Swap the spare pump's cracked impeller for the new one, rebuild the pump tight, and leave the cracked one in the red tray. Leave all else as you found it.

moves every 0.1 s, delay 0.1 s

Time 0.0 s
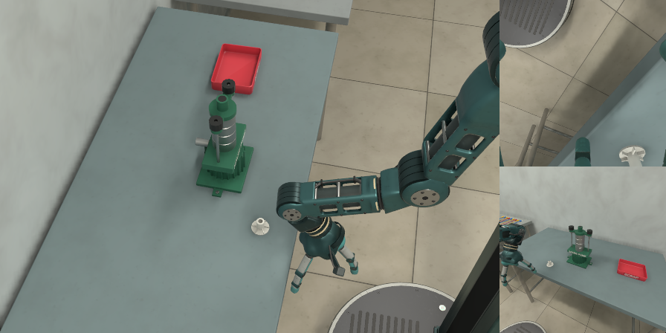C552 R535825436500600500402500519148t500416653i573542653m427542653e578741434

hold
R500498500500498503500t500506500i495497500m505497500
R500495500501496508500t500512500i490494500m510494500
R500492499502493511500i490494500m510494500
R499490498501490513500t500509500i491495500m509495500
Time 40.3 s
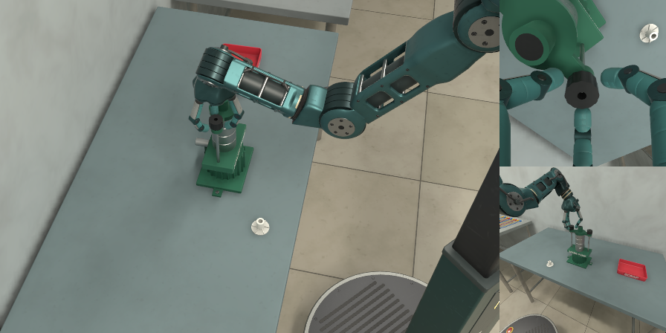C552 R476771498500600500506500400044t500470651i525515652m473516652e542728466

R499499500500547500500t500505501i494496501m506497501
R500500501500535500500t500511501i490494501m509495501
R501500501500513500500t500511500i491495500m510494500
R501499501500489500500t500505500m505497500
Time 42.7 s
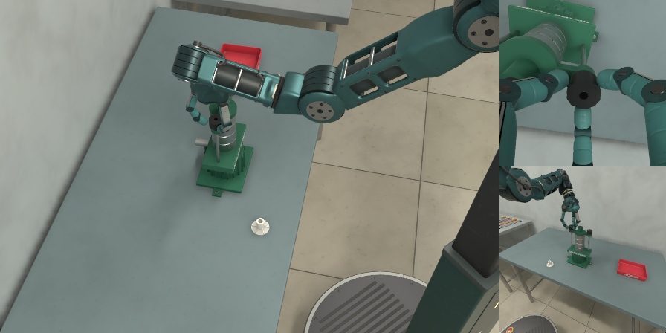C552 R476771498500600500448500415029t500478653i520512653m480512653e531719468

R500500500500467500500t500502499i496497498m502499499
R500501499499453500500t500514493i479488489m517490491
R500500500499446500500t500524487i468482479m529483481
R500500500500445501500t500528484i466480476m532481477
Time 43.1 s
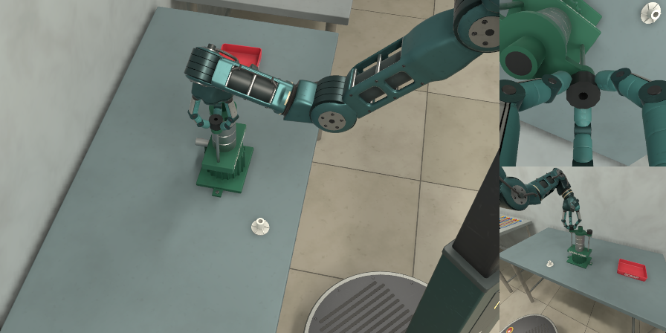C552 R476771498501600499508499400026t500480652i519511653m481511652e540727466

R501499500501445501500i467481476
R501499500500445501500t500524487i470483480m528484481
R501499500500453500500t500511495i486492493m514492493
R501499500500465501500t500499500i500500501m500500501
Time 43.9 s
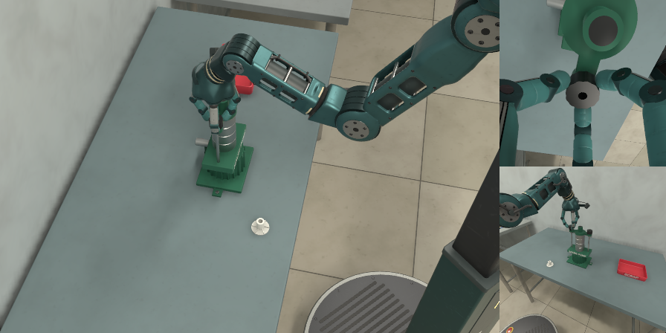C552 R476771498500600500587500451031t500477652i520512653m479512653e551733469

Rt500491500i508504500m492505500
Ri507504500
Rm495503500
R500500500500501500500
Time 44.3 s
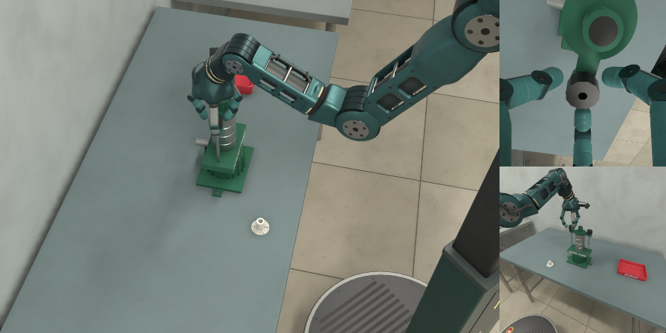C552 R476771498500600500587500451047t500468652i527516653m472516653e551733469

R500500500500509500500
R500500500500520500500
R500501500500534500500
R500501499500546500500
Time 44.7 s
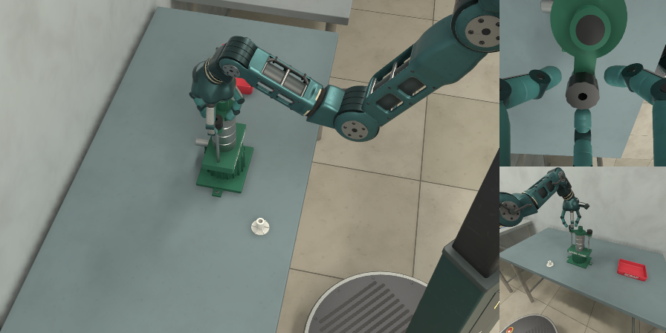C552 R476771498500600500569500428048t500468652i528516653m472516652e549732467

R500500499500553500500
R499499499500555500500
R499500500500555500500
R499500500500555499500t500501500i499499500m501500500
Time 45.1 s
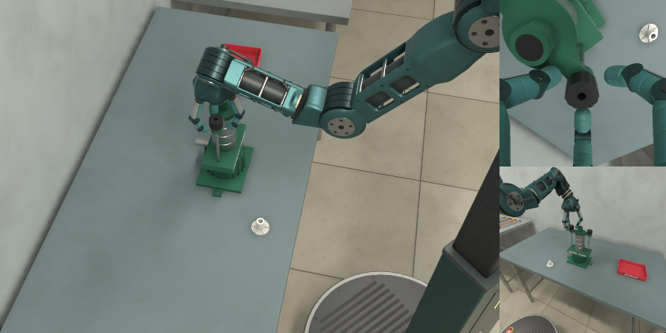C552 R476771498500600499495499400048t500468652i528516653m472516652e539726466

R499500500500547499500t500507500i494497500m505497500
R500500501501535500500t500512500i489494500m510494500
R501499501500513500500t500512500i489494500m510494500
R500499500500489500500t500502499i497498499m502499499
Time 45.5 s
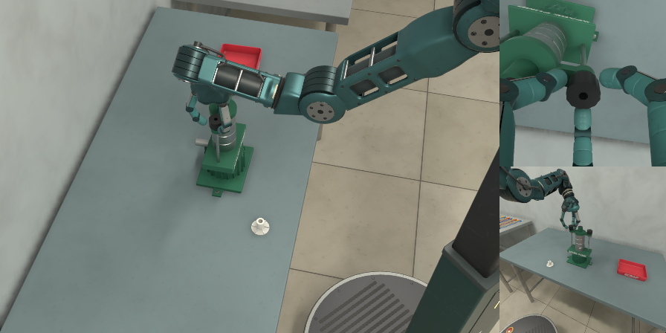C552 R476771498500600500448500415030t500478653i520512653m479512653e531719468

R500500500500467500500t500510496i486492493m513493494
R500500500500453500500t500522488i472484481m527485483
R500500500500446500500t500532480i462478469m537479471
R500499500500445500500i463479470
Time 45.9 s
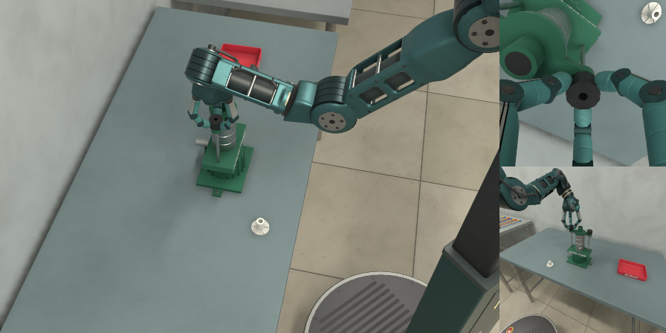C552 R476771498501600500497500400025t500480652i518511652m482511651e537725467

R501499500500445500500t500530481
R501499500500445501500t500527484i467481475m533481476
R501498500500453501500t500513494i483490491m516491491
R501498500500465501500t500499500i500500501m500500501
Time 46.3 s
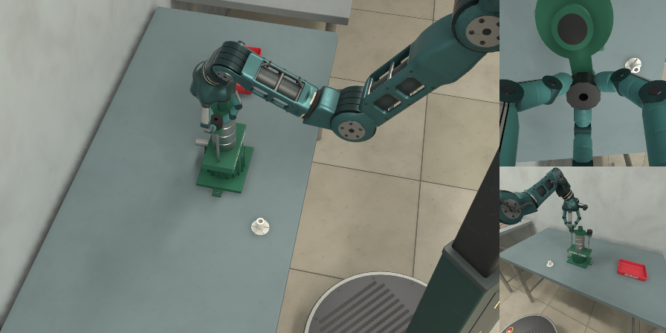C552 R476771498500600500576500435025t500480651i518511651m482511651e549733468

R501499501500487500500t500499500i501500500m499500500
R501499500500511500500t500499500i501501500m499501500
R500500500500532500500t500499499i501501499m499500499
R500500500500547500500t500497499i503502499m498501499
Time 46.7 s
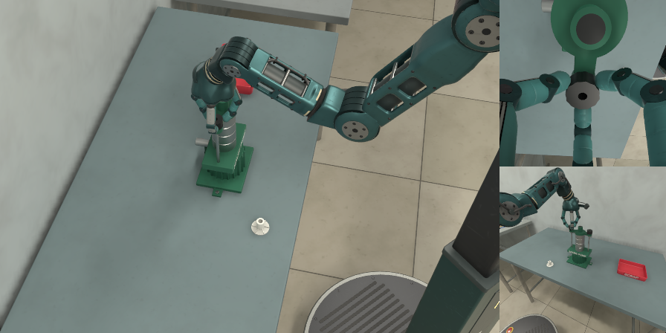C552 R476771498500600500575500434030t500477652i520511652m479512652e550733468

R500500500500554499500t500491500i507504500m493504500
R500500499500555499500t500490501m491505501
R499500499500556500500t500494501i505503501m494503501
R499500500500555500500t500499501i500500501m499500501
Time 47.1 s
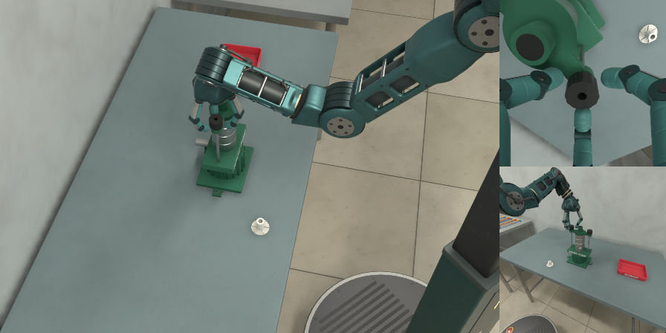C552 R476771498500600500495500400047t500468652i526515652m472516652e538726466

R499500501500547500500t500507500i494497500m507496500
R500499501500535500500t500511500i490494500m510494500
R501499501500513500500t500511500i490494500m511494500
R500500500500488500500t500504499i493496498m506496498
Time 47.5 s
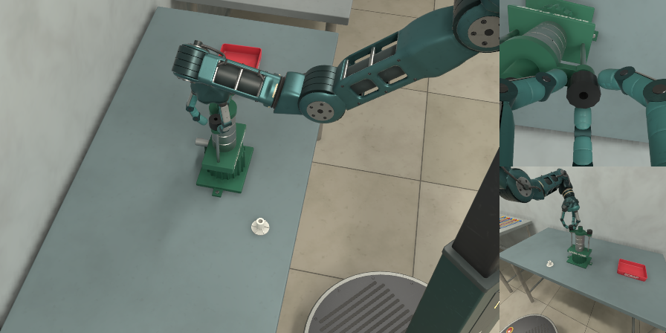C552 R476771498500600500448500415030t500477652i520512653m480512653e531719468

R500500500500467500500t500512494i481489489m517490490
R500501500500453500500t500523486i468481476m530483478
R500500500500446500500t500527484i465480472m534481474
R500499500500445500500t500528483i464479470m535480472
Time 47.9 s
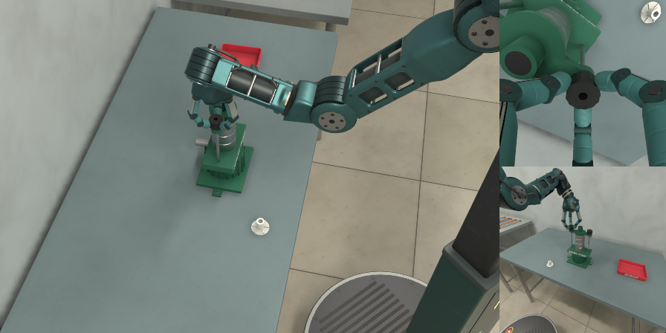C552 R476771498501600499508499400026t500479651i518511652m482511651e540727466

R501499500500445501500i464479471
R501499500500445501500t500524486i467481475m532482476
R501499500501453501500t500511495i483490491m516491492
R501499501501465501500t500499500i500500501m500500501
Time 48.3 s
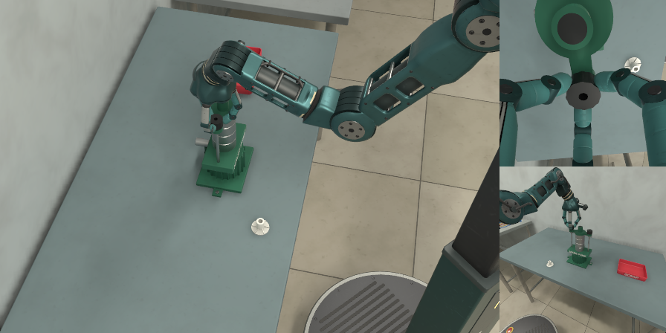C552 R476771498500600500576500435026t500479651i518511652m481511651e549733468

R501499501500487500500t500499500i501500500m499500500
R500499501500511500500t500499500i501501500m499501500
R500500500499532500500t500499499i502501499m499501499
R500500499499547500500t500497500i503502499m498501499
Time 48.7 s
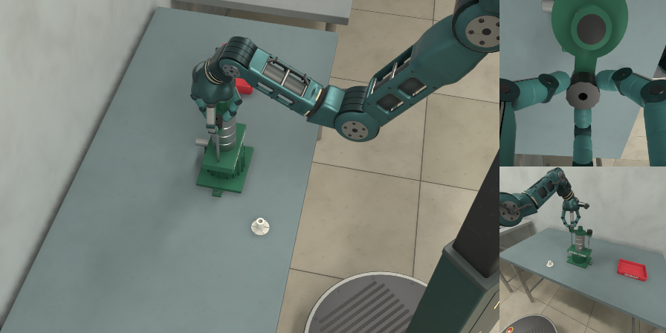C552 R476771498500600500570500428031t500477651i520512652m479512652e549732467

R500501499500554499500t500492501i507504500m494503500
R500500500501556499500
R499500500501555500500m495503501
R499500500500555500500t500499501i500500501m500500501
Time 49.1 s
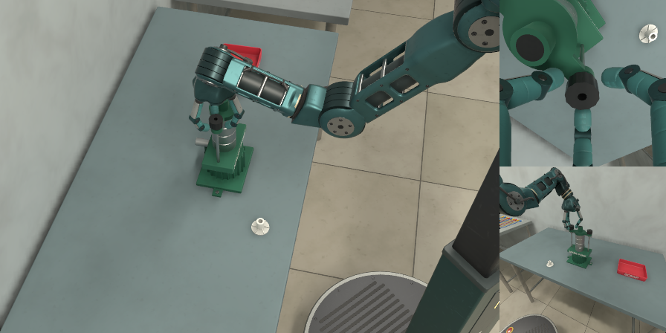C552 R476771498500600500495500400044t500470652i527515652m474515652e538726466

R500499500500547500500t500506501i494496501m506497501
R500499501500535500500t500511500i490494500m510494500
R500500501500513500500t500511500i490494500m510494500
R500499500500489500500t500506497i491495496m509495496
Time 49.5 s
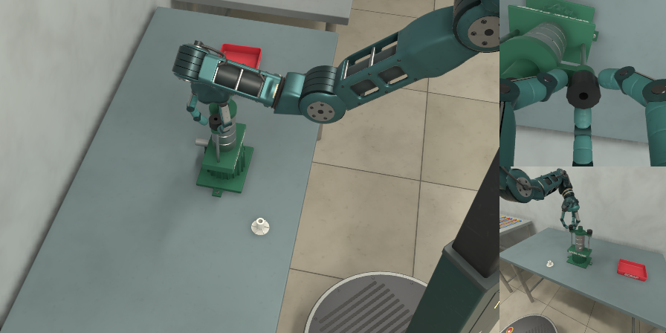C552 R476771498500600500448500415029t500478652i520512653m480511653e531719468

R500499500500467500500t500514493i479488488m520488488
R500500500500452500500t500524486i468482477m531482478
R500498500500446500500t500528484i465480473m534480474
R501497500500445500500t500529482i463478470m536479471
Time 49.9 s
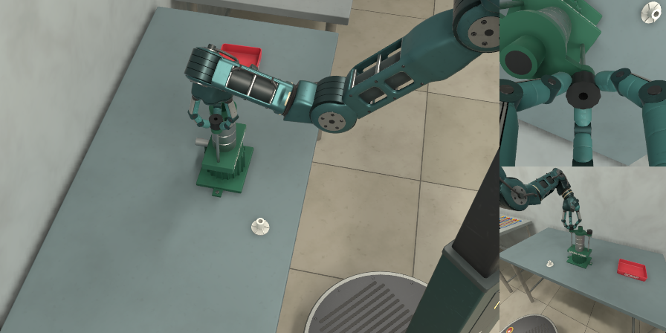C552 R476771498500600500498500400025t500480651i519511652m482510652e537725467

R501497500500445501500t500529482
R501497500500445501500
R501496500501453501500
R501496501500465501500
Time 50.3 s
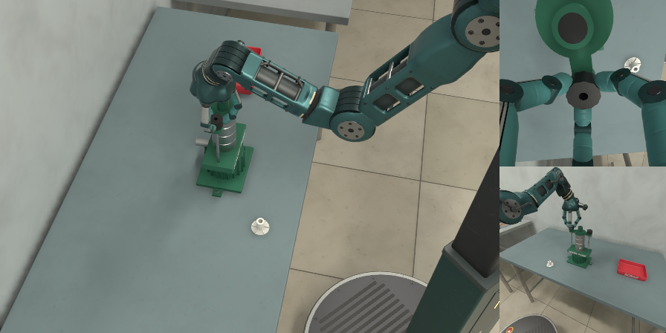C552 R476771498501600500576500435024t500480651i518511652m482510651e549733467

R501496501500479501500
R501496501500491501500
hold
hold
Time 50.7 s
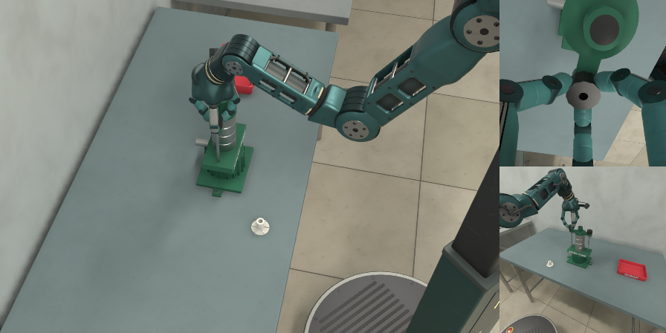C552 R476771498500600500587500451024t500480651i518510652m482510652e551733468

R501497501500502500500t500520490i474485483m526485483
R501497501500503500500t500505498i493496497m507496497
R501498501500504500500t500499500i501500500m499500500
R501499501500507500500t500499500
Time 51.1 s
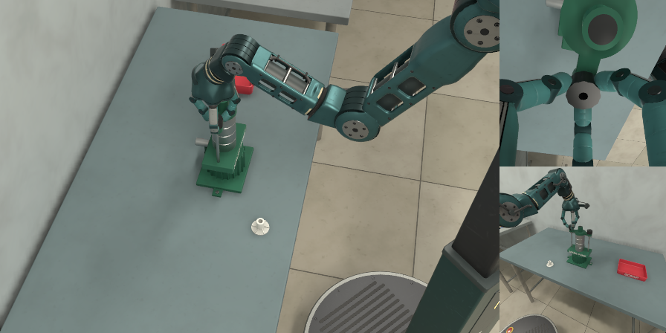C552 R476771498500600500585500448027t500479651i519511652m481511652e550733468

R501500500500515500500t500498500i501501500m499500500
R501500500500525500500t500498499i502501499m499500499
R501501500500537499500t500493500i507504500m494503499
R500501499500547499500t500490500i507504500m492504499
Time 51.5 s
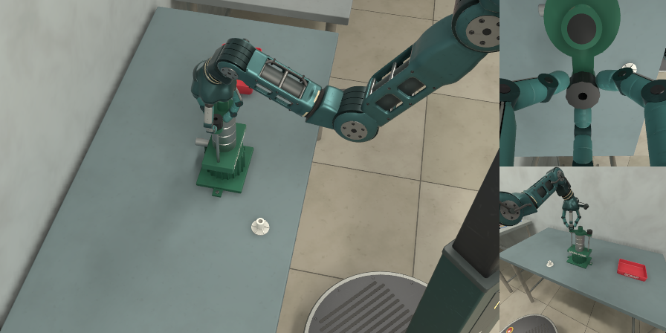C552 R476771498500600500561500421034t500475651i522513652m478513652e548732467

R499500499500552500500t500493501m493504500
R499500500500553500500i503502500m496502501
R499500500500553500500m499500501
R500500500500551500500t500501500i498499500m501499500
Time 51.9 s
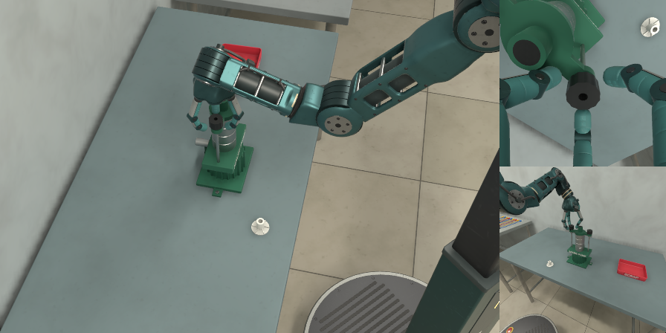C552 R476771498500600500497500400048t500468652i527516652m471517652e540727466

R500499500500542500500t500507500i492496500m507496500
R500499501500528499500t500511500i490494500m510494500
R500500500500504499500t500511500i490494500m510494500
R500500500500482500500t500504501i496498500m504497500
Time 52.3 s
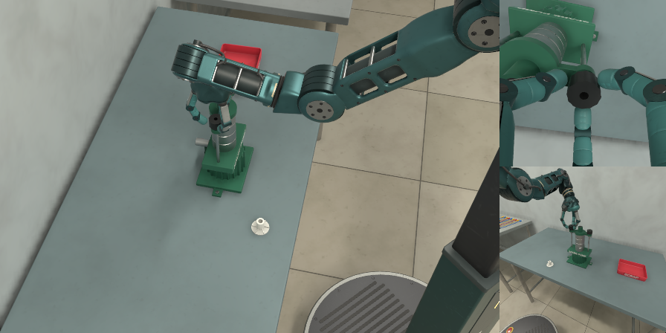C552 R476771498500600500447500415032t500476652i521512653m478513653e531719468

R500499500500462501500t500501501i500500499m505497500
R500499500500450500500t500511495i484491491m515491492
R500499500500446500500t500523487i470483480m529484481
R501499500500445500500t500530481i463479472m535480472
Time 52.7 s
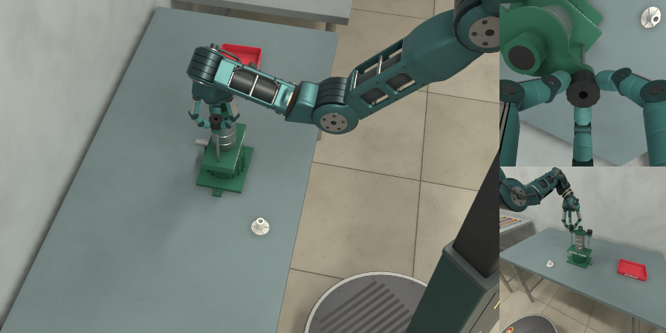C552 R476771498501600500514499401025t500479652i519511652m482510652e541727466

R501498500500444501500t500528483i465480474
R501498500500446501500t500529482i464479472m535480472
R501497500500456501500t500530482i463478471m536479471
R501497501500469501500t500530481i463478470m536479470
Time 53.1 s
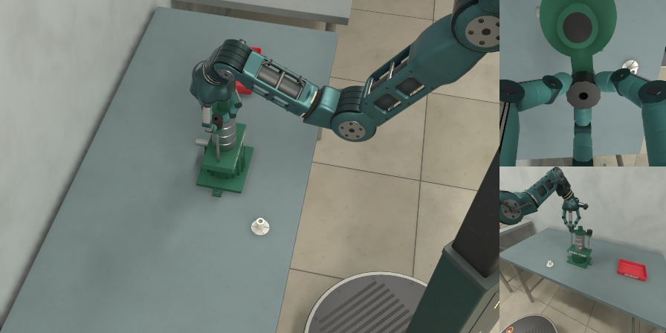C552 R476770498501600500578500438024t500480651i518510652m482510652e549733468

R500499501500483501500
hold
Rt500528483i465479473m534480473
Rt500522488i471483481m528484481
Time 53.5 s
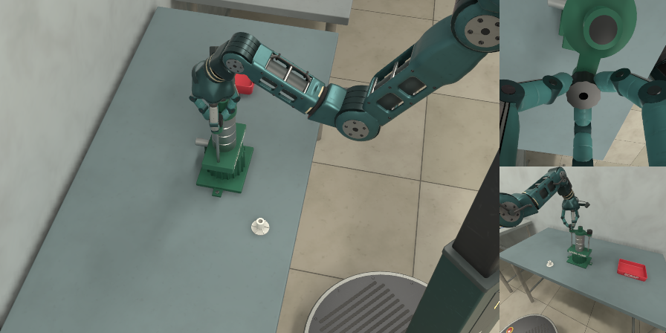C552 R476770498500600500587500450024t500480651i518510652m482510652e550733469

Ri472483482m527484482
R501496500500501500500i472483482
R501491500500502499500t500522488
R500488500500502499500
R500489500500502500500
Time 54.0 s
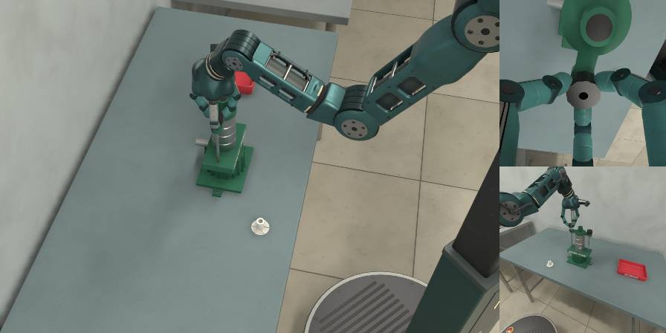C552 R476767498500600500586500449025t500480651i518511652m482510652e549732469

R500494500
R500498500500501500500
hold
hold
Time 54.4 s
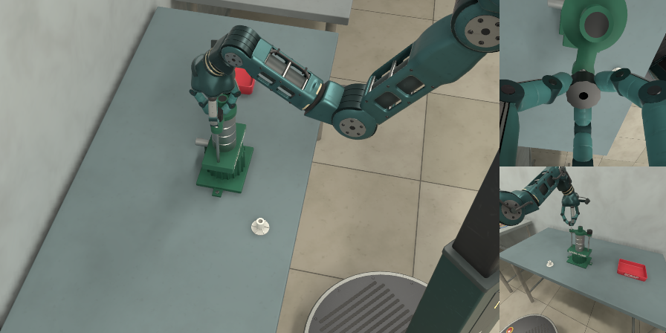C552 R476765498500600500585500447025t500480651i518511652m482510652e549732469

R508500499500502500500
R517501498500506500500
R531505496500511500500
R542511495500515500500
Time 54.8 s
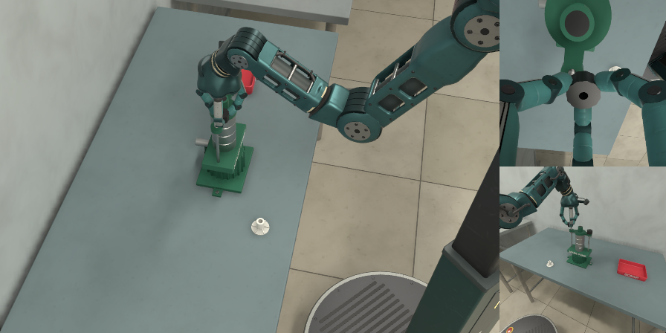C552 R483766497500600500580500440025t500480651i518511652m482510652e554735467

R545521495500517500500t500523487i471482480m529483480
R542530496500518500500t500526484i467480476m532481475
R532540497500518499500t500526485i468480477m531482477
R522547497500518499500t500522488i473483482m527484481
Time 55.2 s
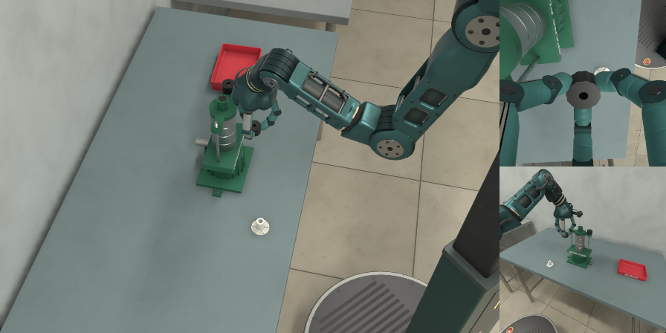C552 R499776496499600500564500423024t500480651i518511652m482510652e568740463

R514552498500518500500i473483482
R509553499500518500500i473483482
R506553499500518500500t500523487i471481480m529483480
R504553499500518500500t500526484i467480476m532481475
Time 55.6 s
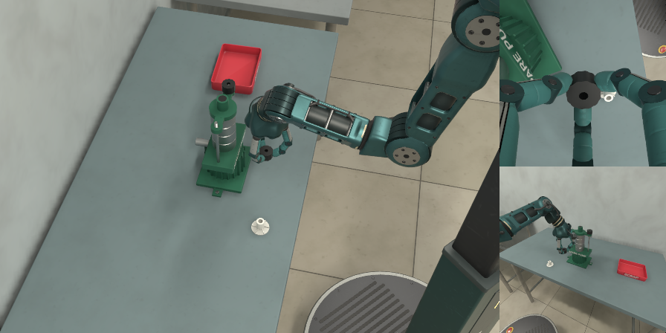C552 R506802495500600500538500407025t500480651i518511652m482510652e575742459

R501553500500518500500t500529482i464478472m535479472
R500551500501517500500t500530481i463477470m537479470
R500544499501514500500i463477470
R500535499500511501500i463477470
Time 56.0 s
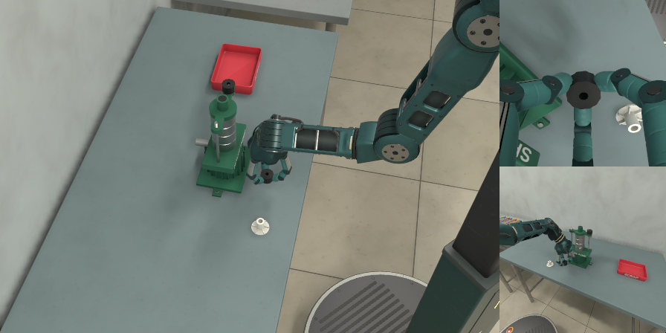C552 R506821495501600500516500401024t500480651i518510652m482510652e569741461

R500524500500507501500i463477470
R501514500t500524487i471482480m529483479
R501506500t500508496i489493495m511493495
R500502500t500499500i500500501m500500501
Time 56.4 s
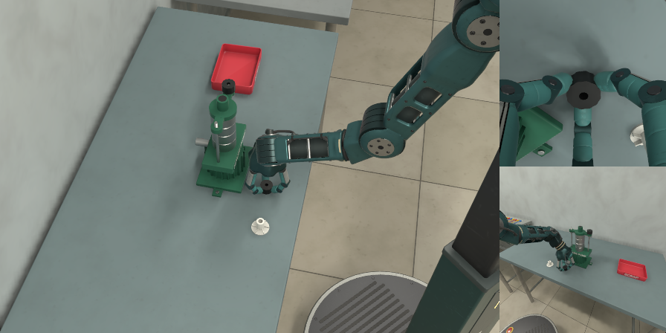C552 R506831495500600500508500400025t500480651i518511652m482510652e562739462

Rt500499500i501500500m499500500
Rt500499500i501501500m499501500
Rt500499499i501501499m498501499
Rt500495500i505503500m495503500
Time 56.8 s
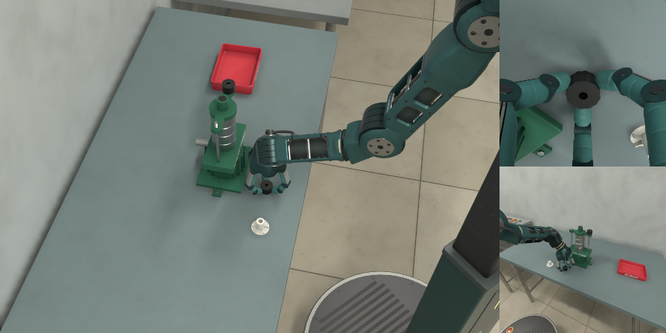C552 R506831495500600500508500400030t500477652i520512652m480512652e562739462

Rt500489501i509505500m491505500
Rt500491501i507504500m493504500
Rt500495501
hold
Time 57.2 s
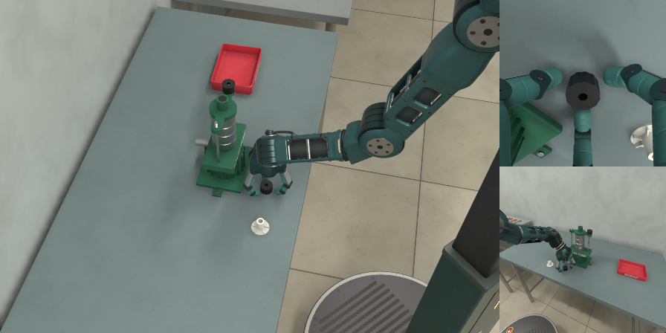C552 R506831495500600500508500400048t500468652i528516652m472516652e562739462

hold
R500493500500502500500t500502500i499499500m501499500
R501485500500505500500t500504499i496497499m505497499
R505478498500509500500t500501500i499499500m501499500
R509476496500511500500t500505499i495497499m505497499
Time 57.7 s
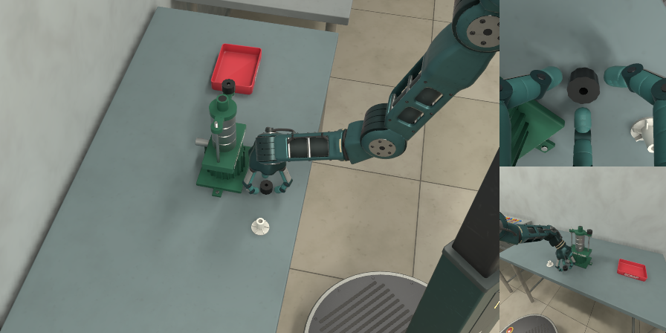C552 R506826495500600500503500400043t500470652i526515652m474515652e565740461

R510488495500510500500t500499501i501501501m499501501
R510502495499509499500t500499500
R506506497499518499500
R501503499500529500500
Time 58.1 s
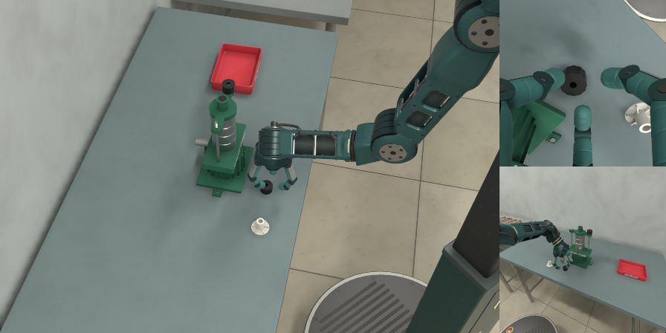C552 R511823493500600500486500401043t500470652i526515652m474515652e566740461

R499500500500540500500
R500500500500547499500
R500500501500551499500
R500499501500552500500t500502500i498499500m502499500
